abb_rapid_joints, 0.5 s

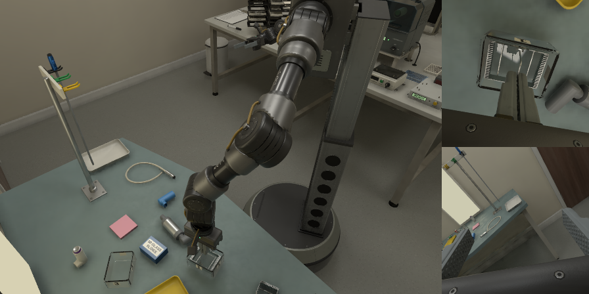R joints -12 59 -12 81 -18 51 -122, 448 -448 1000, 66 75 -7, 69 -63 -36, 110. L joints 6 75 -53 73 -41 -2 -22, 248 669 808, 1 0 -100, 98 -20 0, 1. Torso joints 904. Base. Camera 11 1160 1726, 25 -71 -66, -95 -32 -2
T_ROB_R: MoveAbsJ [-12.4,58.7,-11.6,81.0,-17.7,51.5,-122.1], vmax, fine, tool0;
T_ROB_R: g_MoveTo 110.0;
T_ROB_L: MoveAbsJ [5.9,75.0,-53.3,72.6,-40.7,-2.0,-21.9], vmax, fine, tool0;
T_ROB_L: g_MoveTo 0.6;
Set_torso [904.0];
Set_base [0.0,0.0,0.0];

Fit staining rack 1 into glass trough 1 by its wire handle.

T_ROB_R: MoveAbsJ [-12.4,58.7,-11.6,81.0,-17.7,51.4,-122.1], vmax, fine, tool0;
T_ROB_L: MoveAbsJ [6.6,72.3,-53.8,68.8,-40.2,-1.9,-23.9], vmax, fine, tool0;
T_ROB_L: g_MoveTo 0.0;
